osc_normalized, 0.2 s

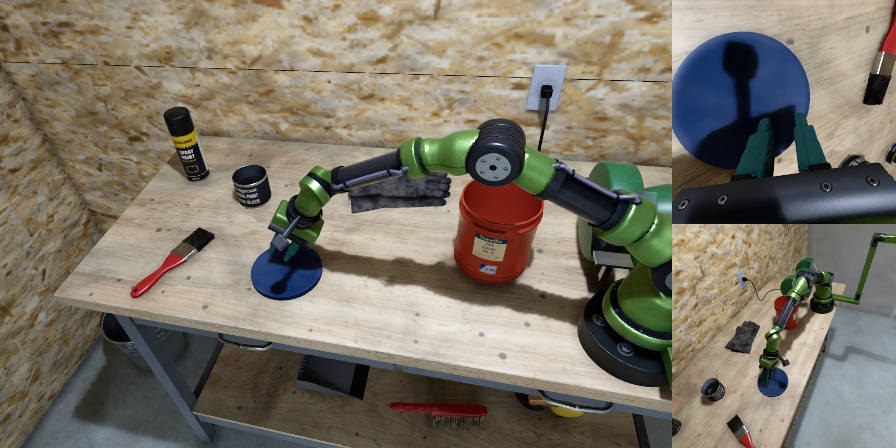R 669 -71 45, 49 -3 -87, 87 0 49, 26. Camera 336 543 737, 23 -70 -68, -97 -24 -8

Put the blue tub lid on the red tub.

[0.000, 0.000, -0.058, 0.000, 0.000, 0.000, 0.45]
